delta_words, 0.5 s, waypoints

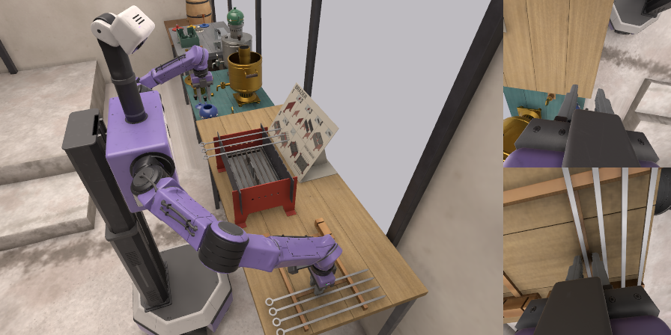R 185 968 483, 0 100 0, 30 0 -95, 21. L -251 759 1349, 0 100 0, -96 0 -28, 35. Base. Camera 991, -2 67 74, 100 3 0

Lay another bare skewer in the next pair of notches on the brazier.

R left 1 tipaway 0 close 21 L right 0 B500500500
